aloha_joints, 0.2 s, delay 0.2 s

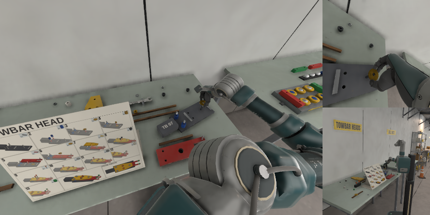R joints 112 136 -109 129 -130 70 -137, 242 -534 81, -2 -1 -100, 70 -72 0, 30, tips 15 22 125, 24 68 125, 6 65 125, -11 43 56, -22 42 51. Torso joints 686. Base. Head -45 50. Camera 104 -60 553, 45 -45 -77, -71 -70 0
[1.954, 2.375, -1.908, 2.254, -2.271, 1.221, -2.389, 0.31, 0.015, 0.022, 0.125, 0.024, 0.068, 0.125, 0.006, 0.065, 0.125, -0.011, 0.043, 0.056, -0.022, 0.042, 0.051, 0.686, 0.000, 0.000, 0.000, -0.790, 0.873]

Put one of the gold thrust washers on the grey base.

[1.951, 2.378, -1.929, 2.246, -2.297, 1.198, -2.386, 0.16, 0.016, 0.040, 0.120, 0.022, 0.058, 0.123, 0.006, 0.058, 0.122, -0.010, 0.043, 0.056, -0.022, 0.042, 0.051, 0.686, 0.000, 0.000, 0.000, -0.789, 0.873]
